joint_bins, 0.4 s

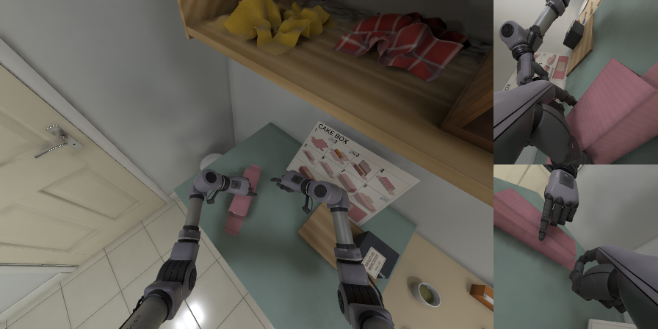R joints 14 15 86 -131 65 119, 557 -176 87, 27 3 -96, 59 78 19, 0, tips 32 78 94, 26 110 121, 5 40 64, -11 37 59, -27 36 55. L joints 24 -4 66 -133 81 66, 548 9 61, 36 -23 -90, 25 96 -15, 63, tips 15 7 124, 25 -100 126, 5 -44 74, -11 -40 66, -27 -38 59. Torso joints 566. Base. Head 0 57. Camera 230 0 786, 54 0 -84, 0 -100 0

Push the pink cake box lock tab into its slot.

143 129 121 103 147 188 0 128 128 128 128 128 128 128 128 128 128 128 128 128 128 128 128 128 126 128 127 127 173 128 129 128 128 128 128 128 128 128 128 128 128 128 128 128 128 128 128 128 128 128
